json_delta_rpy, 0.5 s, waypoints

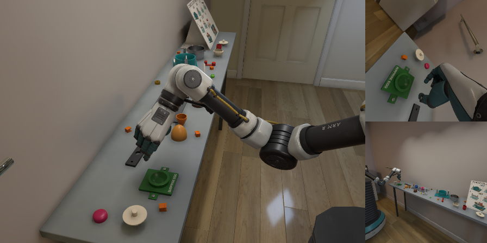R 559 -293 900, 34 -6 -94, 18 98 0, 17, tips 15 24 124, 16 69 125, 6 43 74, -10 40 66, -22 39 60. Base. Camera 341 290 1403, 18 -82 -55, -98 -21 0

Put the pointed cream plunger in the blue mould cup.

{"arm": {"position": {"x": -7.7, "y": 158.2, "z": -15.7}, "rotation": {"roll": 0.3, "pitch": 0.8, "yaw": -10.8}, "grip": 0.18, "thumb": {"thumb_x": 0.0, "thumb_y": -0.6, "thumb_z": -0.2}, "index": {"index_x": -0.1, "index_y": 0.2, "index_z": 0.0}, "middle": {"middle_x": -0.1, "middle_y": 0.0, "middle_z": -0.4}, "ring": {"ring_x": 0.0, "ring_y": 0.0, "ring_z": 0.1}, "little": {"little_x": 0.2, "little_y": 0.0, "little_z": 0.1}}, "base": {"forward": 0.0, "left": 0.2, "turn_left": 0.0}}
